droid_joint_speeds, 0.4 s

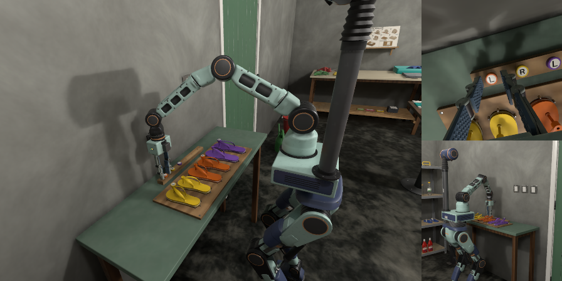R joints -9 54 20 75 -20 55 33, 591 216 33, -1 0 -100, 0 -100 0, 38. Torso joints 346. Base. Camera -40 858 612, 44 -78 -44, -88 -47 -6

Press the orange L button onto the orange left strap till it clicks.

[0.00, 0.01, 0.00, 0.00, 0.00, 0.00, 0.00, 1.00, 0.000, 0.000, 0.000, 0.000]
